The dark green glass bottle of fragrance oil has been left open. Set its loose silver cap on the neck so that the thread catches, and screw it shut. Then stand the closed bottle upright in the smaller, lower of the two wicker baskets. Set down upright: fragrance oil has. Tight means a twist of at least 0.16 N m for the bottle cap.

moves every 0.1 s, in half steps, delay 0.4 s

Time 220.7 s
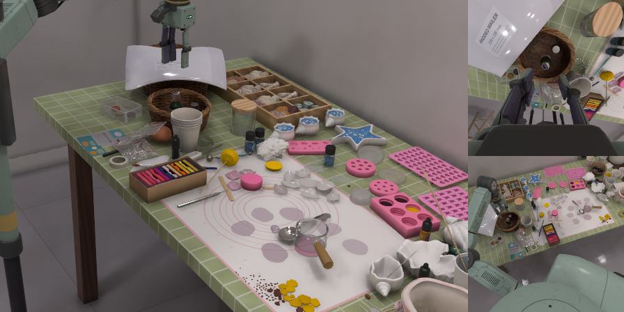C528 R475654675501600499575499434046e387614670

done
